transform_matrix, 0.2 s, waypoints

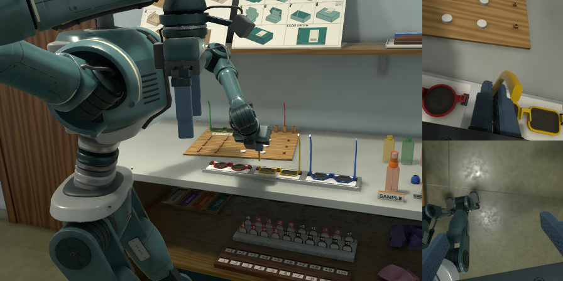R 252 -386 1199, 0 0 -100, -2 -100 0, 110. L 396 341 896, 25 67 -70, 94 -35 0, 4. Base. Camera 318 -1005 1365, -6 95 -31, 100 4 -5
right matrix: 1.000 -0.022 0.001 0.252 -0.022 -1.000 0.000 -0.386 0.001 0.000 -1.000 1.199; gripper: 0.110
left matrix: 0.239 0.937 0.253 0.396 0.653 -0.348 0.673 0.341 0.719 0.005 -0.695 0.896; gripper: 0.004
base: 0.000 0.000 0.000

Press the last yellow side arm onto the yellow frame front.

left matrix: 0.238 0.938 0.253 0.397 0.653 -0.348 0.673 0.341 0.719 0.005 -0.695 0.896; gripper: 0.000
